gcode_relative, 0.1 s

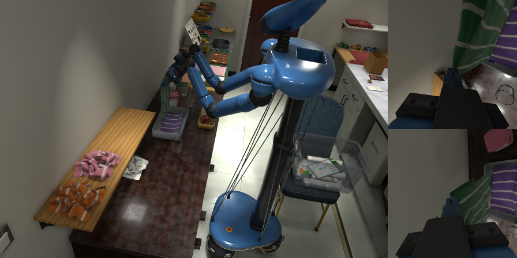R 734 -265 393, 70 12 -71, -70 -11 -71, 3. L 692 -7 393, 70 12 -71, -70 -11 -71, 3. Base. Camera 76 1583 1247, 19 -80 -57, -96 -29 7

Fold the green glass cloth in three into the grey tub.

T1 G91 G1 X0.0 Y0.0 Z0.0 A0.0 B0.0 C0.0 S4.7
T2 G91 G1 X0.0 Y0.0 Z0.0 A0.0 B0.0 C0.0 S5.0
